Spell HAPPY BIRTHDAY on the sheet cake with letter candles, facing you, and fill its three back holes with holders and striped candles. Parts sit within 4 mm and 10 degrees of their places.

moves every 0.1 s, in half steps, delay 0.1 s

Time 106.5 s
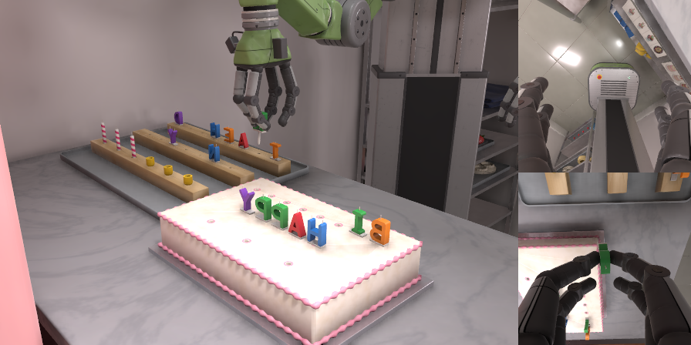C523 R503568466506600494576499565005t518489646i518511648m482519647r482481647e540535527 L624571476500600500400500505126t518574647i518426647m482426647r482574647e654529544

R550498400
R551496398
R552496400
R552496400
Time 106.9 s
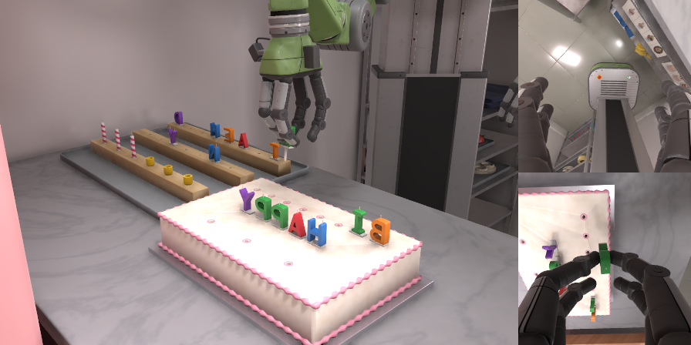C523 R514568444506600494576499565005t518489646i518511648m482519647r482481647e539534511 L624571476500600500400500505126t518574647i518426647m482426647r482574647e654529544

R552500403
R552506406
R550516412
R537532438
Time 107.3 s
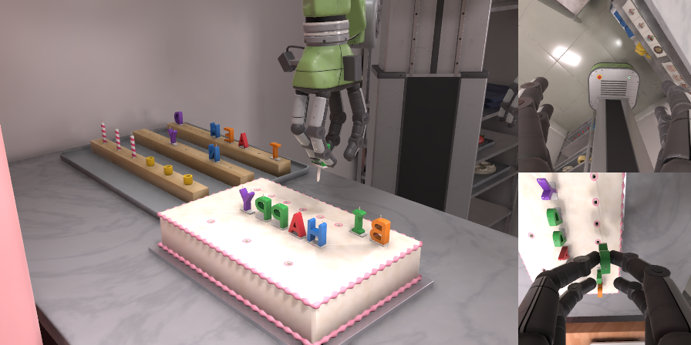C523 R525569424506600495576499565005t518489646i518511648m482519647r482481647e542529497 L624571476500600500400500505126t518574647i518426647m482426647r482574647e654529545

R522544467
R510532487
hold
hold
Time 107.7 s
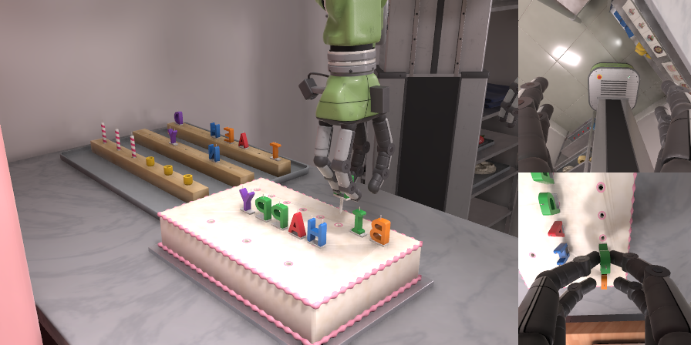C523 R529576417506600494576499565005t518489646i518511648m482519647r482481647e543529494 L624571476500600500400500505126t518574647i518426647m482426647r482574647e654529545

hold
hold
hold
R500500503502500499500
